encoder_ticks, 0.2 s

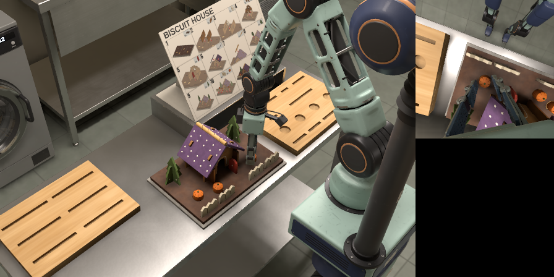R joints 7 35 -1 127 3 18 -46, 399 -53 49, 0 0 -100, -57 82 0, 41. Torso joints 451. Base. Camera -288 825 1196, 50 -51 -70, -71 -71 0
2132,2444,2036,3498,2079,2253,1529,41,451,0,0,2048

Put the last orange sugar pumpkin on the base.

2131,2427,2035,3500,2078,2267,1530,41,451,0,0,2048
